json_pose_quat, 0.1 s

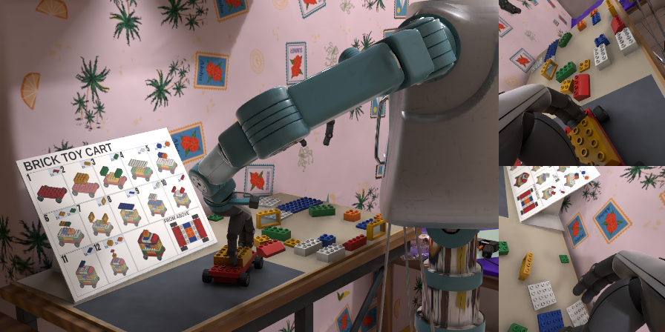R 380 -280 208, 0 0 -100, 94 34 0, 42, tips 15 18 124, 24 75 125, 6 75 125. L 412 185 60, 1 1 -100, -6 100 1, 57, tips 17 -10 124, 25 -82 125, 7 -82 124. Base. Camera -130 1506 585, 35 -91 -23, -93 -36 -2
{"right": {"position": [0.380, -0.280, 0.208], "rotation": [0.002, 0.574, 0.819, 0.000], "gripper": 0.042, "thumb": [0.015, 0.018, 0.124], "index": [0.024, 0.075, 0.125], "middle": [0.006, 0.075, 0.125]}, "left": {"position": [0.412, 0.185, 0.060], "rotation": [0.005, -0.028, 1.000, 0.006], "gripper": 0.057, "thumb": [0.017, -0.010, 0.124], "index": [0.025, -0.082, 0.125], "middle": [0.007, -0.082, 0.124]}, "base": [0.000, 0.000, 0.000]}

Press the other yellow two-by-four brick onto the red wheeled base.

{"right": {"position": [0.381, -0.280, 0.207], "thumb": [0.015, 0.017, 0.124]}, "left": {"position": [0.413, 0.186, 0.060], "gripper": 0.043, "thumb": [0.019, -0.049, 0.114], "index": [0.023, -0.063, 0.122], "middle": [0.006, -0.063, 0.120]}}
